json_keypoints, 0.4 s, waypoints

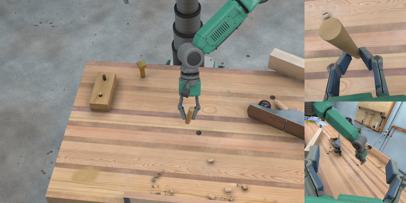R 411 -84 365, 57 82 -7, 82 -57 3, 116. L 708 125 87, 48 4 -88, 19 -98 6, 19. Camera 1765 320 1481, -61 -18 -77, -21 98 -7
{"right": {"points": [342.4, -182.6, 373.1, 355.2, -45.6, 362.8, 466.8, -123.3, 366.5]}, "left": {"points": [650.7, 119.5, 192.6, 711.8, 105.7, 88.4, 704.3, 143.7, 86.2]}}

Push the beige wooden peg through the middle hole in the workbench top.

{"right": {"points": [342.3, -182.4, 372.8, 355.1, -45.4, 362.4, 466.7, -123.0, 366.2]}, "left": {"points": [650.9, 123.1, 189.9, 710.2, 120.1, 85.1, 707.6, 140.0, 85.0]}}
